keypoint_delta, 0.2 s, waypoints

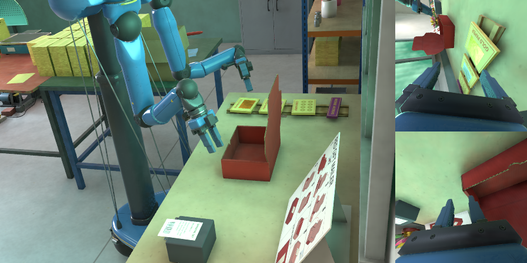R -36 789 1354, 33 91 -26, 62 0 79, 36. L 137 821 1987, 11 36 -93, 16 91 37, 94. Base. Camera 925, -6 47 88, 99 12 0

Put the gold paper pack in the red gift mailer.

R500501500 L496524495517502502516494499 B500500500
